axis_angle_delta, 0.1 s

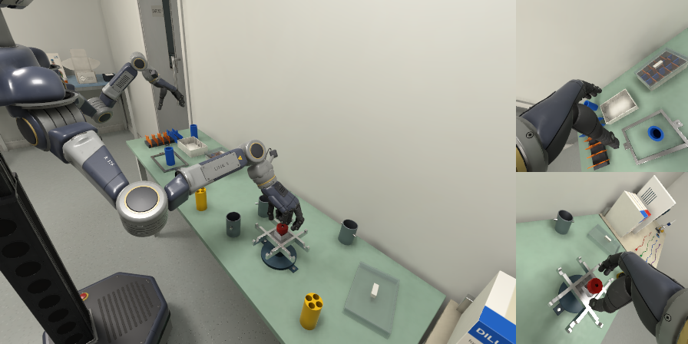R 536 -537 151, 1 0 -100, 40 -92 0, 59, tips 14 9 125, 24 83 125, 6 83 125, -10 40 66, -22 40 59. L 547 301 291, 0 0 -100, -100 0 0, 96, tips 15 12 123, 21 -106 124, 4 -106 125, -13 -107 122, -28 -104 102. Base. Camera 100 -908 657, 56 65 -51, 77 -63 5

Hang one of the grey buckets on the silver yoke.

right position: -0.1 0.0 0.0; rotation: 0.58 -0.49 0.66 0.1; gripper: 5.8; thumb: 0.1 0.1 0.0; index: 0.0 0.0 0.0; middle: 0.0 0.1 0.0; ring: 0.0 0.0 0.0; little: 0.0 0.0 0.0
left position: -0.1 0.0 0.1; rotation: 0.41 -0.88 0.24 0.1
base: 0.0 0.0 0.0
